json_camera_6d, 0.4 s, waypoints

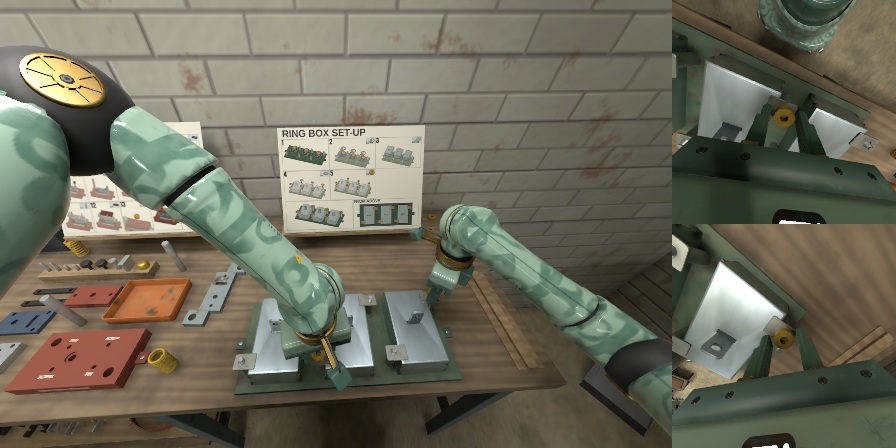R 235 163 549, -1 76 66, 56 -54 63, 34. L -35 254 451, -1 75 67, -97 16 -19, 35. Base. Camera 571, 0 -76 -65
{"right": {"position": [0.235, 0.163, 0.549], "rotation": [-0.827, -0.374, 0.420, 0.563, -0.538, 0.627], "gripper": 0.034}, "left": {"position": [-0.035, 0.254, 0.451], "rotation": [0.252, 0.647, -0.720, -0.968, 0.161, -0.193], "gripper": 0.035}, "base": [0.000, 0.000, 0.000]}

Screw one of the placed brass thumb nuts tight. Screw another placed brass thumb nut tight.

{"right": {"position": [0.236, 0.163, 0.550], "rotation": [-0.768, -0.424, 0.480, 0.640, -0.500, 0.584], "gripper": 0.000}, "left": {"position": [-0.035, 0.254, 0.451], "rotation": [0.154, 0.657, -0.738, -0.988, 0.093, -0.123], "gripper": 0.000}, "base": [0.000, 0.000, 0.000]}
